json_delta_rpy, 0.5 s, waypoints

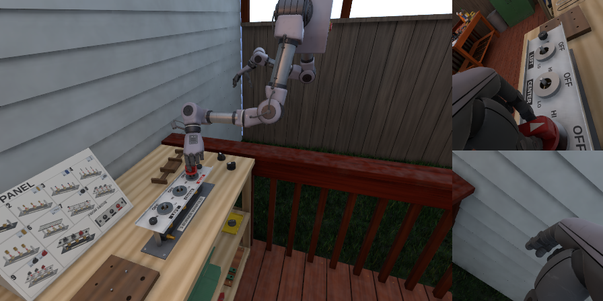R 400 -330 285, 0 0 -100, 100 0 0, 96, tips 15 -12 123, 26 105 124, 5 106 125, -16 106 122, -40 102 103. L 355 497 163, 0 0 -100, 41 -91 0, 4, tips 15 -32 124, 21 -58 125, 5 -45 63, -12 -43 56, -28 -41 50. Base. Camera -87 1185 686, 33 -80 -49, -93 -36 -4

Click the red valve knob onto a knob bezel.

{"right": {"position": {"x": -0.3, "y": 0.1, "z": -0.1}, "thumb": {"thumb_x": 0.0, "thumb_y": 0.1, "thumb_z": 0.0}}, "left": {"position": {"x": 0.2, "y": -0.1, "z": -12.5}, "grip": 0.00, "thumb": {"thumb_x": 5.2, "thumb_y": -21.6, "thumb_z": -7.4}, "index": {"index_x": -1.9, "index_y": 21.4, "index_z": -9.7}, "middle": {"middle_x": 0.0, "middle_y": 0.0, "middle_z": -0.1}, "ring": {"ring_x": 0.1, "ring_y": -0.1, "ring_z": 0.0}, "little": {"little_x": 0.2, "little_y": -0.1, "little_z": -0.1}}, "base": {"forward": 0.0, "left": 0.2, "turn_left": 0.0}}
